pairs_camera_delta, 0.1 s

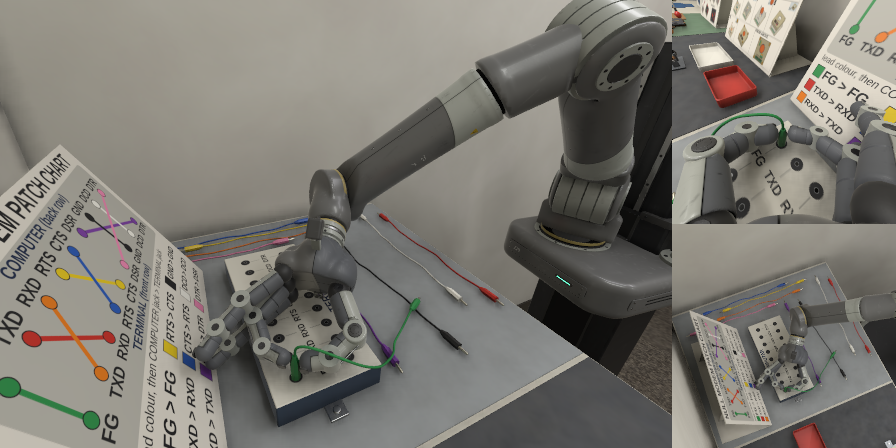R -51 167 392, -19 77 -61, -98 -12 15, 10, tips 0 -19 157, 30 95 176, 0 15 159, -30 108 170. Base. Camera 1213, 1 -89 -46

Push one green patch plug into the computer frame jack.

position x=+1 y=-12 z=+6 rotation rx=-0.1 ry=-0.1 rz=+0.0 grip=+2 thumb thumb_x=+0 thumb_y=-1 thumb_z=+0 index index_x=+0 index_y=+2 index_z=-1 middle middle_x=+0 middle_y=+1 middle_z=+0 ring ring_x=+0 ring_y=+1 ring_z=+0 | base forward=+0 left=+0 turn_left=+0.0
